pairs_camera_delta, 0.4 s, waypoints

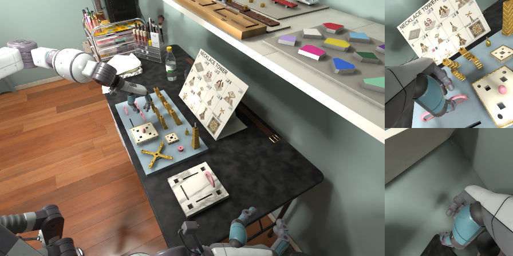R 175 224 545, 51 -35 78, 85 36 -39, 45, tips 21 26 153, 30 91 154, 6 91 154. L -259 -98 1151, 3 72 70, -88 34 -32, 23, tips 21 -37 153, 34 -80 155, 9 -79 155. Base. Camera 1540, -2 -72 -70

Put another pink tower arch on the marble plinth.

R: position x=+1 y=+0 z=+1 grip=-1 thumb thumb_x=+0 thumb_y=+0 thumb_z=+0 index index_x=+0 index_y=+0 index_z=+1 middle middle_x=+0 middle_y=+0 middle_z=+0 | L: position x=+0 y=+14 z=+13 rotation rx=+0.2 ry=-0.1 rz=-0.1 grip=-8 thumb thumb_x=+0 thumb_y=-4 thumb_z=-1 index index_x=+0 index_y=+4 index_z=-1 middle middle_x=+0 middle_y=+3 middle_z=-1 | base forward=+0 left=+0 turn_left=+0.0
